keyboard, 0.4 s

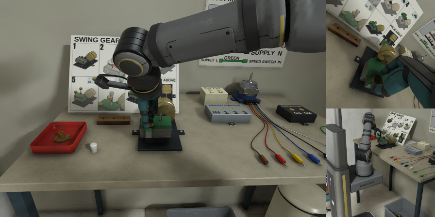R -28 240 427, -1 100 -1, 28 2 96, 10, tips 13 24 104, 12 55 105, 5 38 53. Base. Camera 1179, 2 42 91, 100 -4 0

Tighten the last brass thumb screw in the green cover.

> f1 e24 x10
